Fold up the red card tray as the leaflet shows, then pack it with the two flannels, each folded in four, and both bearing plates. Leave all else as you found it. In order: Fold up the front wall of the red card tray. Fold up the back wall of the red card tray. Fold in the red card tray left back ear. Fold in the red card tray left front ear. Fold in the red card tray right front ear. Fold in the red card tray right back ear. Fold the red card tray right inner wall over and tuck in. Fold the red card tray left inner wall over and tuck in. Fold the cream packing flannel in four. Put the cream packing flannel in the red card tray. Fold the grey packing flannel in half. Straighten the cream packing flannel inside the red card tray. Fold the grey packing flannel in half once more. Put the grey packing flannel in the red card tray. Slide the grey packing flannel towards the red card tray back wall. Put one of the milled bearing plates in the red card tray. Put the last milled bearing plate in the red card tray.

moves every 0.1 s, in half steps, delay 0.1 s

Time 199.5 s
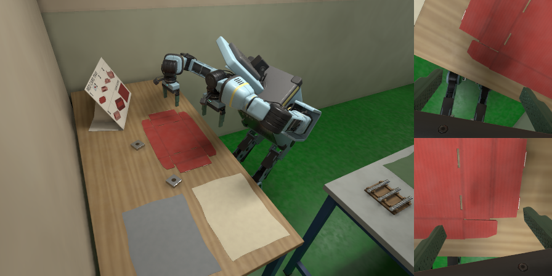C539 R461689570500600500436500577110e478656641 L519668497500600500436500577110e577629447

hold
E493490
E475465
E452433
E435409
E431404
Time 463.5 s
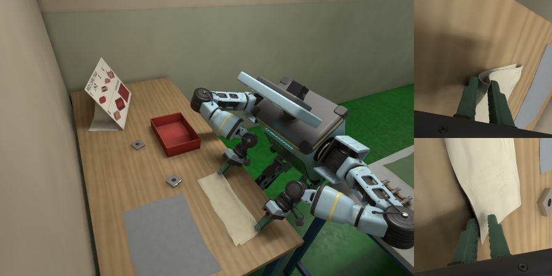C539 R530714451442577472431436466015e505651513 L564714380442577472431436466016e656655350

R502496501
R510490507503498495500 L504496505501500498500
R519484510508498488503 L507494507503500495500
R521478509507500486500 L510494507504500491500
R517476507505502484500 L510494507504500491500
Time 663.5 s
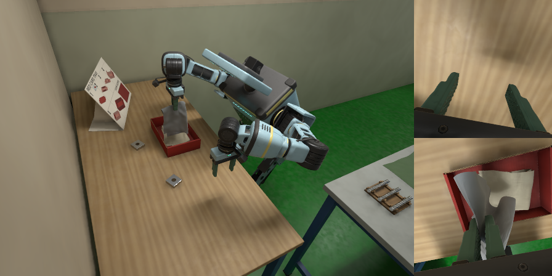C539 R472661507500600500456499590008e474633579 L529680422500600500410500456067e604641412

hold
hold
hold
hold
hold
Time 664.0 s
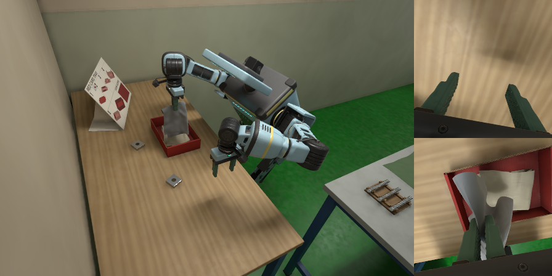C539 R472661507500600500456499590008e474633579 L529680423500600500410500456067e605641412

hold
hold
hold
hold
hold
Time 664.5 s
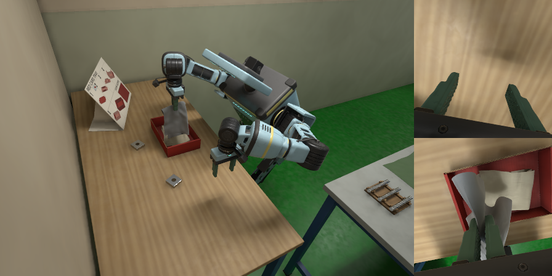C539 R472661507500600500456499590008e474633579 L529680423500600500410500456067e605641412

hold
hold
hold
hold
hold
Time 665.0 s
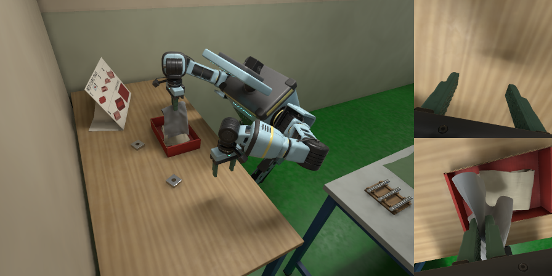C539 R472661507500600500456500590008e474633579 L529680423500600500410500456067e605641412

hold
hold
hold
hold
hold
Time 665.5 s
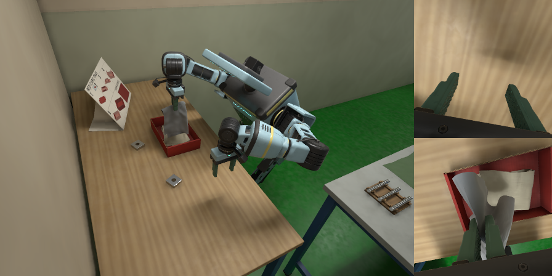C539 R472661507500600500456500590008e474633579 L529680423500600500410500456067e605641412

hold
hold
hold
hold
hold
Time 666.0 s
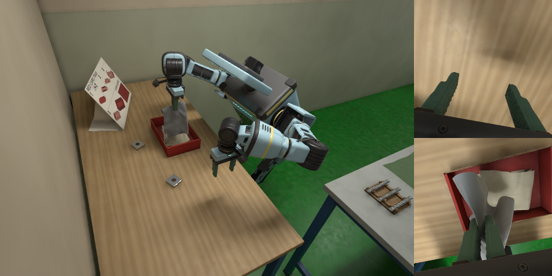C539 R472661507500600500456500590008e474633579 L529680423500600500410500456067e605641412

hold
hold
hold
hold
hold
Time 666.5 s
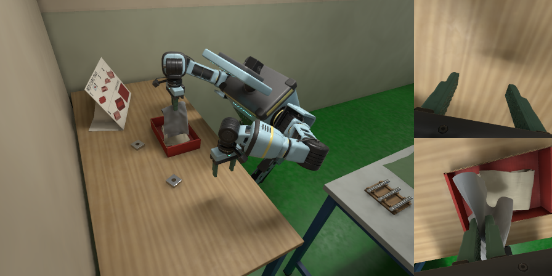C539 R472661507500600500456500590008e474633579 L529680423500600500410500456067e605641412

hold
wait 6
R497500505
R495500511
R495498516
R492498519
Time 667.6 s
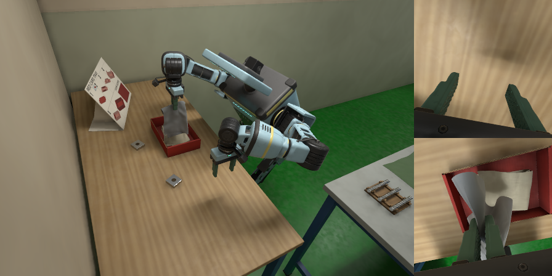C539 R472661509500600500456500590008e473633580 L529680423500600500410500456067e605641412

R489498524
R487498527
R485498531
R482498534
R482498538
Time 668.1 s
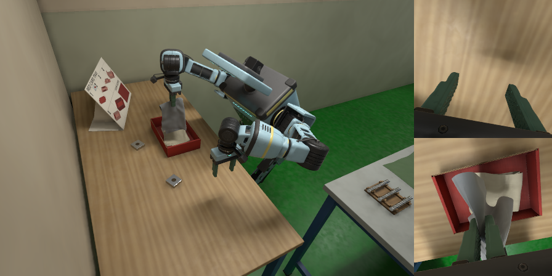C539 R468660516500600500456500590008e472634586 L529680423500600500410500456067e605641412

R483496541
R480496545
R479498546e498504544
R476500547e499502545
R476498547
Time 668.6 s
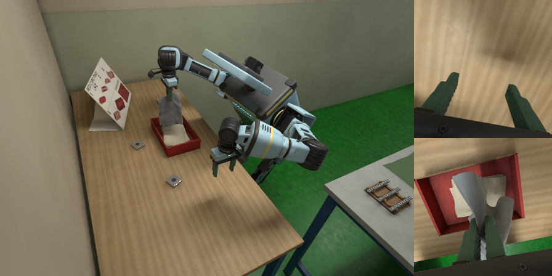C539 R462660530500600500456500590008e470636599 L529680423500600500410500456067e605641412

R477498550
R476500551
R478500552
R478500552
R476500551
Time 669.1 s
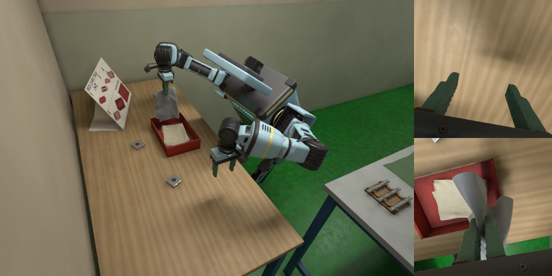C539 R456660544500600500456500590008e471639611 L529680423500600500410500456067e605641412

R477500550e507504540
R478502548e510500540
R478502545e511500538
R478502545e510502535
R479502543e510502533
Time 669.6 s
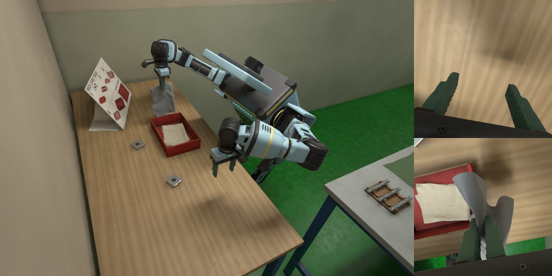C539 R450660557500600500456500590008e473640621 L529680423500600500410500456067e605641412

R479506539e507508529
R481510536e505512525
R487514527e504510519
R491516518e503510517
R493518510e503510514
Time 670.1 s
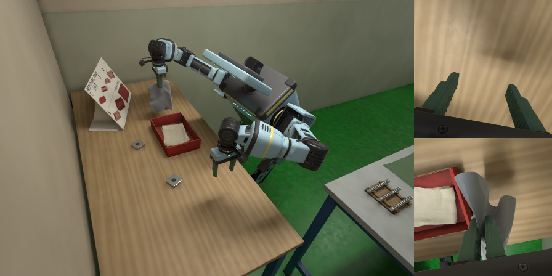C539 R446663565500600500456500590008e474642627 L529680423500600500410500456067e605641412

R496520507e502508511
R498518503
R499516502
hold
hold
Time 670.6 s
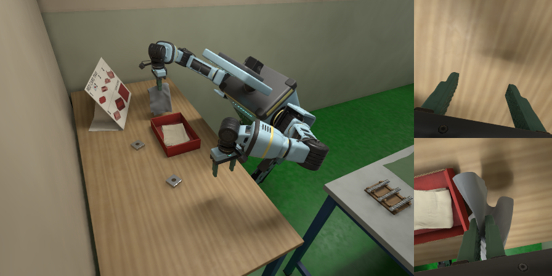C539 R445668567500600500456500590008e475644629 L529680423500600500410500456067e605641412

hold
hold
hold
hold
hold
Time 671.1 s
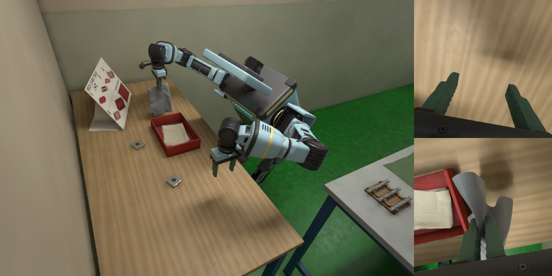C539 R445668567500600500456500590008e475644630 L529680423500600500410500456067e605641412

hold
hold
hold
hold
hold
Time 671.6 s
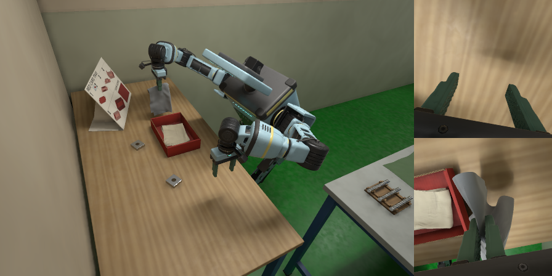C539 R445668567500600500456500590008e475644630 L529680423500600500410500456067e605641412

hold
hold
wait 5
R503506495
R507510490
R509514487
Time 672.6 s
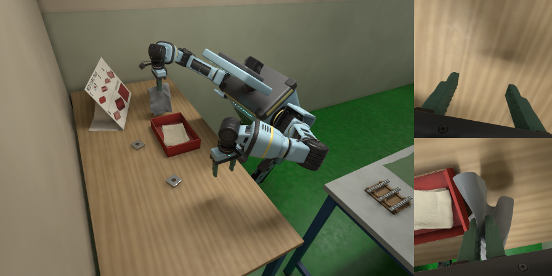C539 R446669566500600500456500590008e475645629 L529680423500600500410500456067e605641412

R508514484
R510516481
R511516479502500501500
R514514475
R514510471504500501500
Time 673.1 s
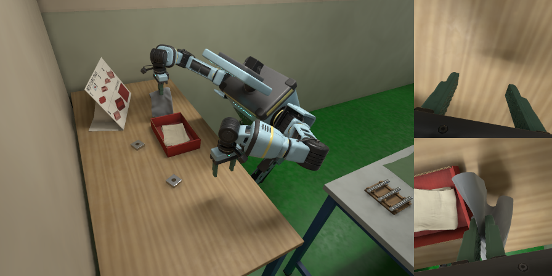C539 R448672562499600501456499590008e474645627 L529680423500600500410500456067e605641412

R516510468504500501500
R516510468505500503500
R518510466505500503500
R518510466505500503500
R516510468505500503500e495488468
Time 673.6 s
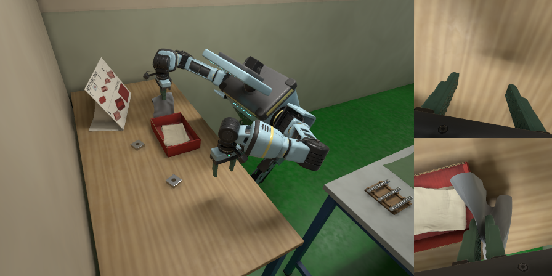C539 R453675553497600505456494590008e471644620 L529680423500600500410500456067e605641412

R516512468505500503500e496486469
R515512469505500503500
R514514471506500502500
R515514474504500501500
R513514477503500502500
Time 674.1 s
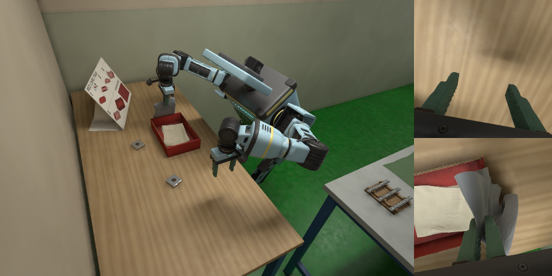C539 R457678544495599511456488589008e470642611 L529680423500600500410500456067e605641412

R511512479503500502500
R510510481503500502500
R508510484503500502500
R506508487
R503504492502500501500
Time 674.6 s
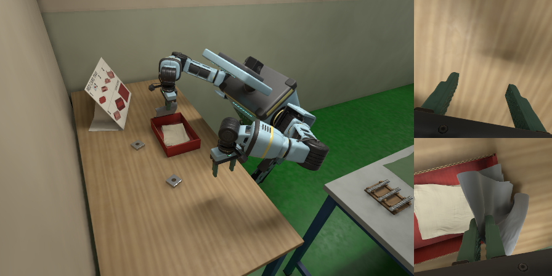C539 R460682538493599514456484589008e469642605 L529680423500600500410500456067e605641412

hold
hold
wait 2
R503504495
R507508490502500501500
R508510484504500501500
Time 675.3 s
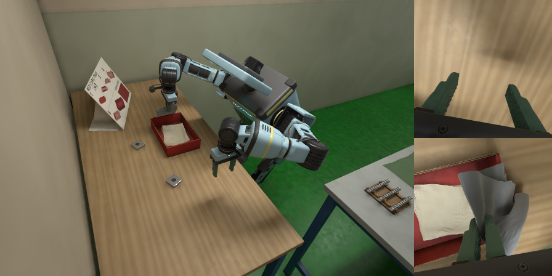C539 R461683537492599515457483588008e468642603 L529680423500600500410500456067e605641412

R509512482504500501500
R510514481503500502500
R511516479503500502500
R511518476505500503500
R512522474505500503500e502496468
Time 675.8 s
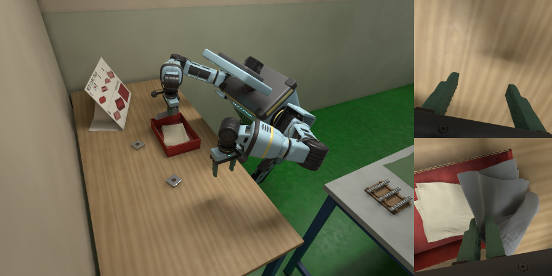C539 R463687531491598519457479588008e468643595 L529680423500600500410500456067e605641412

R515524474506500502500e506486466
R515524474505500503500e508484467
R513526473505500503500e507490464
R513528473505500503500
R513528473505500503500
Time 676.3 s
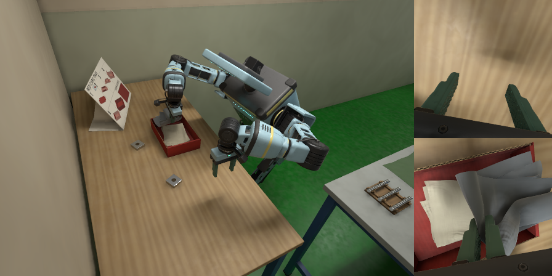C539 R466693525488596524457473586008e469640587 L529680423500600500410500456067e604641412

R514530475505500503500
R514530475505500503500
R513530477506500502500
R511530479506500502500
R510528478505500503500
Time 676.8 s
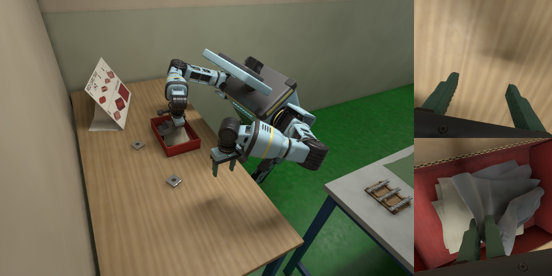C539 R470702517486594530458467584008e471644575 L529680423500600500410500456067e604641412

R509524479505500503500
R509524482505500503500
R510522485505500503500
R507518486503500502500
R506514487503500502500
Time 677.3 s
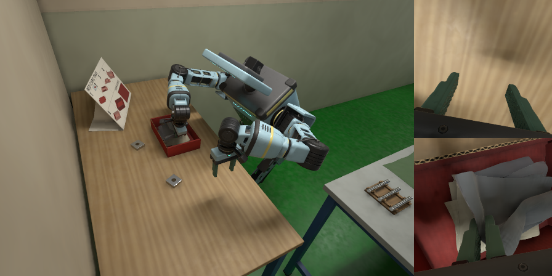C539 R473708512483592535459461583008e472647567 L529680423500600500410500456067e604641412

R505514492
R503508495
hold
hold
hold
R500498500500500500516
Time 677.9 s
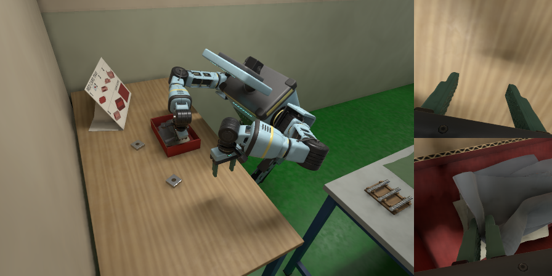C539 R474710510482592536460460582008e473648565 L529680423500600500410500456067e605641412

hold
R500498500
R500498500
R500498500
R500496500
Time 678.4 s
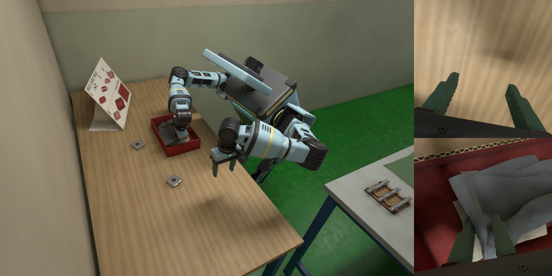C539 R474710510482592536460460582024e473648565 L529680423500600500410500456067e605641412

R503494492498500499500
R505492484495500497500
R509490482493500496500e505488496
R508486484492500497500e504488498
R508484484492500497500
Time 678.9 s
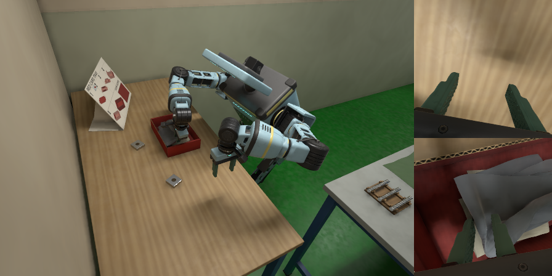C539 R475708507484593533459464584024e474646564 L529680423500600500410500456067e605641412

R509486482491500496500
R508486484489500495500
R507482486490500493500
R505478492490500493500
R503474495489500495500
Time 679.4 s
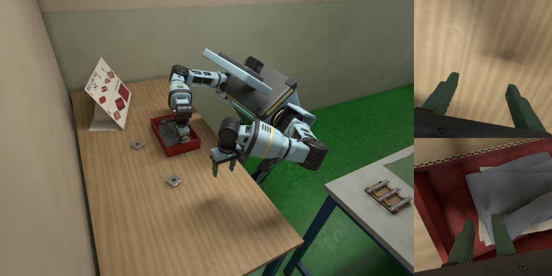C539 R477704503488596525457472586024e474646565 L529680423500600500410500456067e605641412

R500470500487500494500
R499466504486500493500
R498462511486500493500
R498462513486500493500
R496468517488500492500e494486539
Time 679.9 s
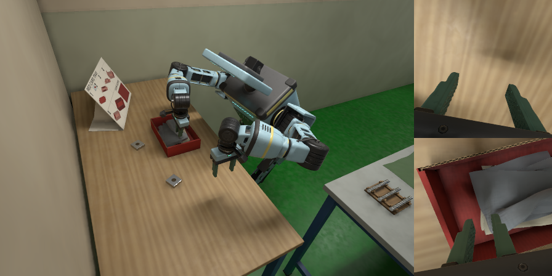C539 R477694504494599511456487589024e471643575 L529680423500600500410500456067e605641412

R495472518492500495500
R494474524495500497500
R492476531495500497500
R489480536495500497500
R486482539495500497500
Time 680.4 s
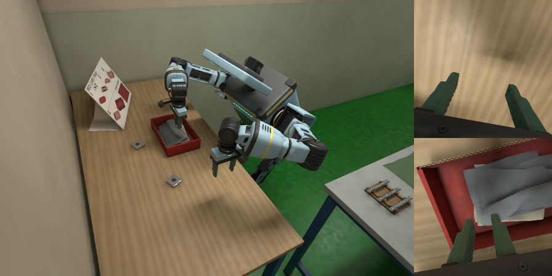C539 R475687511498600503456496590024e469641586 L529680423500600500410500456067e605641412

R487484542497500498500
R486488543498500499500
R486490543498500499500
R485492541
R485496538
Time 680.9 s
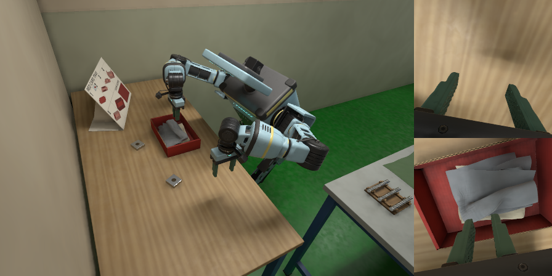C539 R472683521500600500456500590024e468641596 L529680423500600500410500456067e605641412

R487500534e501500534
R488500533e502498533
R489500531
R487500530
R487500527
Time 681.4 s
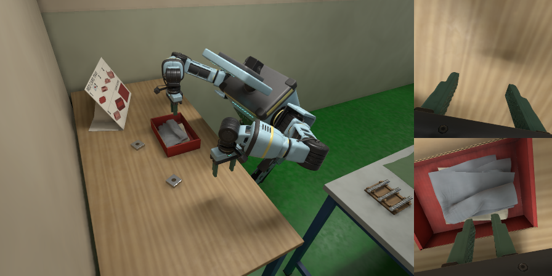C539 R468683532500600500456500590024e469643607 L529680423500600500410500456067e605641412

R488500526
R489500524
R491500521
R493500517
R495500511
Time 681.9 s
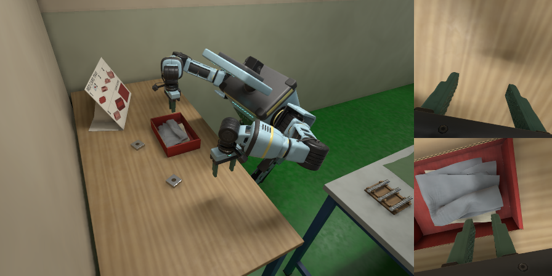C539 R465683538500600500456500590024e469644613 L529680423500600500410500456067e605641412

hold
hold
hold
R500500500500492500500
R498502499500486500503
